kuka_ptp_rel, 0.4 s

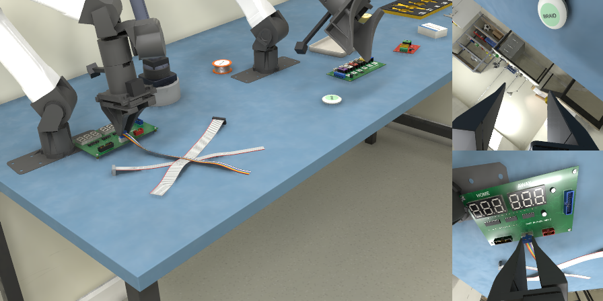R joints 51 -29 145 58 97 47, 135 -188 33, 15 1 -99, -7 100 0, 16. L joints -19 -38 156 1 61 16, 346 302 109, 89 -20 -42, -2 88 -47, 75. Camera 1094 -711 563, -67 56 -49, 66 75 -6

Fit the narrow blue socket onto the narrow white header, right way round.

R: PTP_REL {A1 0.00, A2 0.04, A3 0.71, A4 -0.86, A5 0.03, A6 0.11}
R: GRIP(6.3)
